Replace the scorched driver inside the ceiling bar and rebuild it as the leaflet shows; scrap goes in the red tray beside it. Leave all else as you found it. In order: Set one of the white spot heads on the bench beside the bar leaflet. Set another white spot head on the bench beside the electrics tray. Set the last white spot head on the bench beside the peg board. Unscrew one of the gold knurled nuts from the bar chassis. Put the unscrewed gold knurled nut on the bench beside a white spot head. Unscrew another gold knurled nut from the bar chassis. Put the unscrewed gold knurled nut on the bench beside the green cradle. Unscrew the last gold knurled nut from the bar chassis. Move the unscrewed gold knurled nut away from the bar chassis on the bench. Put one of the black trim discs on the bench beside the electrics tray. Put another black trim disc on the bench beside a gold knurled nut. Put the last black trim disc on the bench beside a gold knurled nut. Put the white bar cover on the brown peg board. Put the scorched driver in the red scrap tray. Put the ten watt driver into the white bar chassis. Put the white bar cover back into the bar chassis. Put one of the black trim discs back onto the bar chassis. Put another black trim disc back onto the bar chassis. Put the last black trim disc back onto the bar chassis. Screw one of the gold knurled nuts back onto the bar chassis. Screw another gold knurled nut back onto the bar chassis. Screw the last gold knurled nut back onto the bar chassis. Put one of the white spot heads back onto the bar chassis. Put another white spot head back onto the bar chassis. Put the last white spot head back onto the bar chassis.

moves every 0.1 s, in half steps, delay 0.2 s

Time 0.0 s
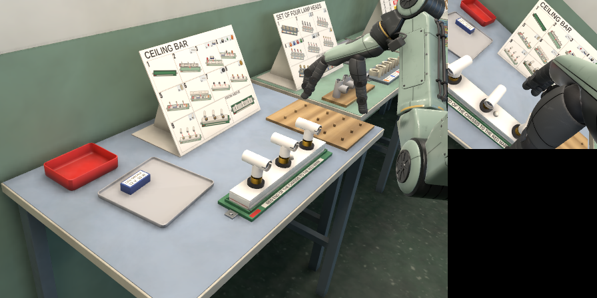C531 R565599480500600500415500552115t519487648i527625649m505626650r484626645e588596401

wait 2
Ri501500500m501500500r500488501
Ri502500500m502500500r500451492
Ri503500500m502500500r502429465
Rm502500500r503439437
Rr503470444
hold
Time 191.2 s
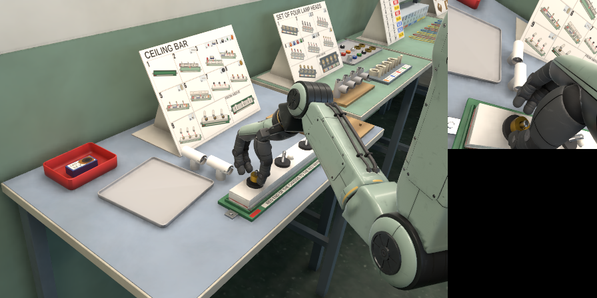C531 R519641459500600499447501585033t517529649i531580650m508580649r487549577e564600357

R571502533t501500500
R536506550t499499500m499494499
R484502543
R447500509i499497499m500500501
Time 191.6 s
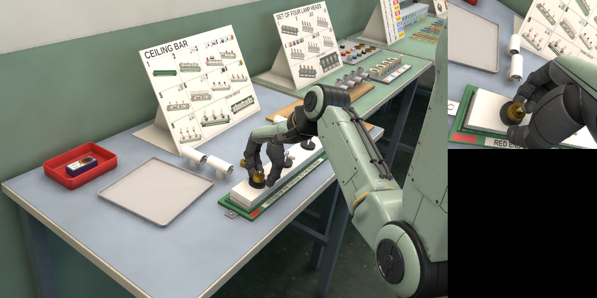C531 R528641460499600500447500585032t520532649i532584651m509581650r487548578e565600352

R440498472r500500501
R468498450t504503500m500501500
R508500451t505507499
R551500491t502502500
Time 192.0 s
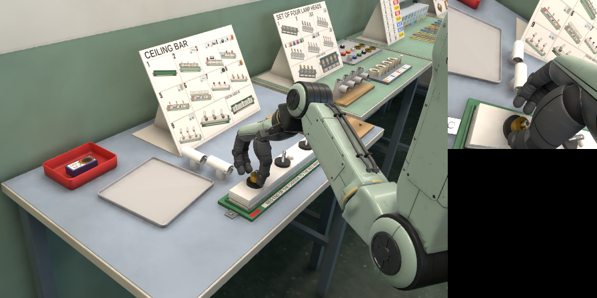C531 R519641459500600500447501585033t517528649i531580650m508581650r487548579e564600357

R571500533
R534504549t500499500m499494499
R484504543
R449500509m500499500
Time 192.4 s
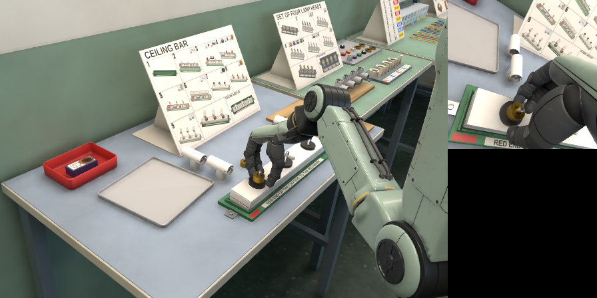C531 R528641460499600500447500585032t520532649i531584650m508582650r487548579e565600353

R440498472
R468498450t503503500
R508500451t504507499
R551500491t501502500r500500501
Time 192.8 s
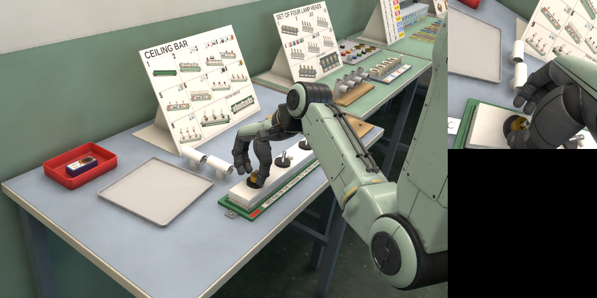C531 R518641459500600500447501585033t518528649i531580650m508580650r487548579e564600357

R571502533
R535506547
R484502543i499496500
R449500509
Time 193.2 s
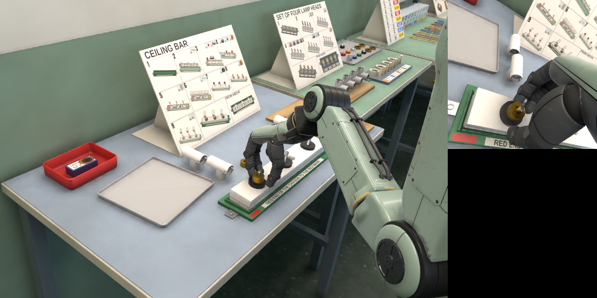C531 R528641460499600500447500585032t520532649i532585650m508581650r487548580e565600353

R440498472
R468498450
R508500451t504506499
R551500491
